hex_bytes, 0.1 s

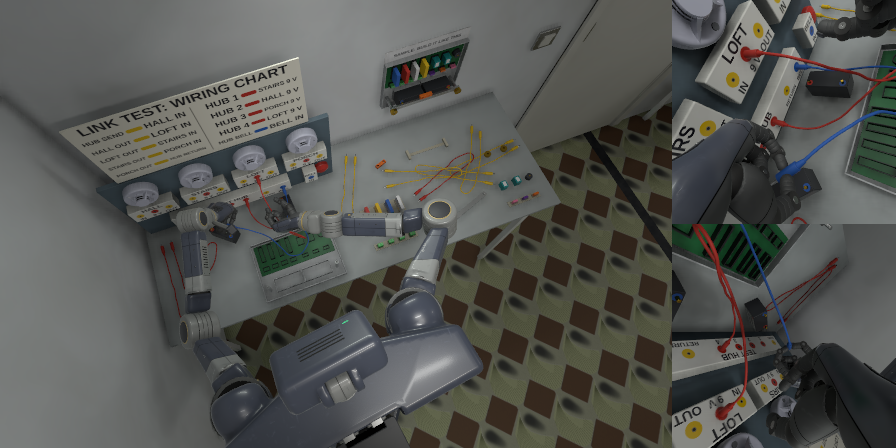R -236 1223 530, -62 11 78, -63 52 -58, 16, tips 15 25 124, 15 69 126, 7 43 74, -10 40 66, -21 39 60. L -397 1311 496, -5 98 -17, -31 -18 -94, 0, tips 21 -35 106, 21 -56 107, 6 -45 63, -10 -43 55, -22 -42 50. Base. Camera 1474, -3 93 36, 100 3 0

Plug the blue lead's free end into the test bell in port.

7AA8617FF7A17316A5D47800800800800800800800800800800800800800800800800800800800800800FFF800800800800800800800800800800800800800800800800800800
